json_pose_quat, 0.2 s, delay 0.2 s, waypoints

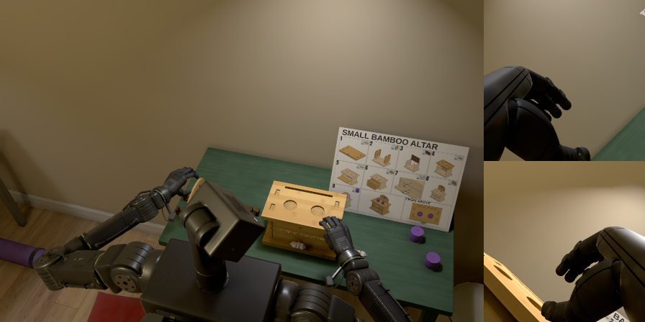R 442 -185 199, 68 49 -54, 41 35 84, 30, tips 13 18 105, 17 60 105, 4 61 105, -10 61 102, -23 62 91. L 510 271 205, 66 -24 -71, -67 24 -70, 43, tips 12 -11 104, 18 -67 105, 3 -67 105, -10 -67 102, -24 -69 92. Base. Camera -415 -268 1342, 66 25 -70, 30 -95 -6
{"right": {"position": [0.442, -0.185, 0.199], "rotation": [0.228, 0.383, 0.789, 0.423], "gripper": 0.030, "thumb": [0.013, 0.018, 0.105], "index": [0.017, 0.060, 0.105], "middle": [0.004, 0.061, 0.105], "ring": [-0.010, 0.061, 0.102], "little": [-0.023, 0.062, 0.091]}, "left": {"position": [0.510, 0.271, 0.205], "rotation": [0.218, -0.532, 0.756, -0.312], "gripper": 0.043, "thumb": [0.012, -0.011, 0.104], "index": [0.018, -0.067, 0.105], "middle": [0.003, -0.067, 0.105], "ring": [-0.010, -0.067, 0.102], "little": [-0.024, -0.069, 0.092]}, "base": [0.000, 0.000, 0.000]}

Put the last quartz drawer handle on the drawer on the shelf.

{"right": {"position": [0.455, -0.221, 0.210], "rotation": [0.115, 0.436, 0.828, 0.332], "thumb": [0.013, 0.017, 0.105], "little": [-0.023, 0.061, 0.091]}, "left": {"position": [0.510, 0.271, 0.204], "rotation": [0.219, -0.531, 0.757, -0.313], "thumb": [0.013, -0.011, 0.104], "middle": [0.002, -0.066, 0.105]}}
